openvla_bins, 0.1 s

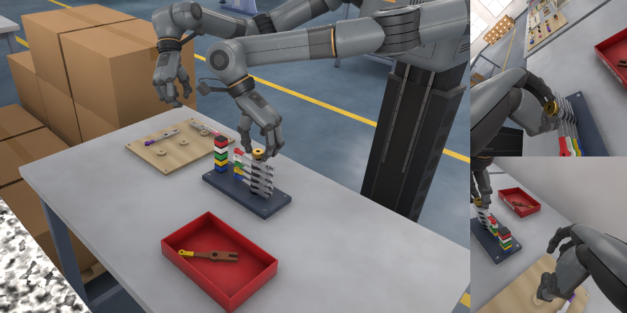R -140 -142 1055, 31 83 47, -37 56 -74, 22, tips 17 20 107, 26 73 109, 6 44 75, -13 40 67. L 52 -13 912, -3 84 54, -84 -31 44, 29, tips 17 -24 123, 26 -70 124, 6 -69 125, -13 -40 67. Base. Camera 619, 2 -84 -55

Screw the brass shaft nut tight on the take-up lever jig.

128 128 128 128 128 128 58 128 128 128 128 128 128 128 128 128 128 128 128 128 128 129 128 130 129 59 128 127 128 128 130 128 128 130 128 128 128 128 128 128 128
